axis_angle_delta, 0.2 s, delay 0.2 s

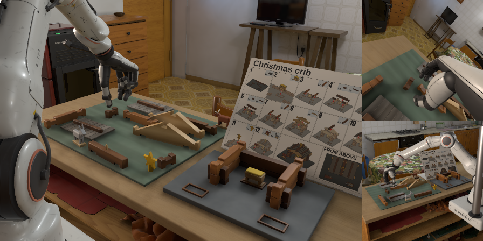R 668 448 89, -2 1 -100, 97 22 -1, 61, tips 21 25 176, 34 108 178, 9 108 178, -14 57 94, -30 56 85. Base. Camera -101 -455 502, 72 57 -39, 62 -78 1

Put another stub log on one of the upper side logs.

position: 0.6 3.6 -2.7; rotation: 0.03 -0.12 -0.99 5.6; thumb: 0.0 0.1 0.0; index: 0.0 -0.1 0.0; middle: 0.0 -0.1 0.0; ring: 0.0 0.0 0.0; little: 0.0 0.0 0.0
base: 0.0 0.0 0.0
